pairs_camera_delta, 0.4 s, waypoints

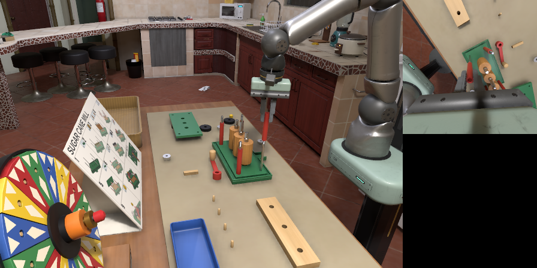R 203 -51 917, -1 89 45, -99 -8 15, 14. Base. Camera 592, 1 -90 -45

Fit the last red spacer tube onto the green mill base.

position x=+0 y=+48 z=+24 rotation rx=-0.1 ry=+0.0 rz=+0.0 grip=-14
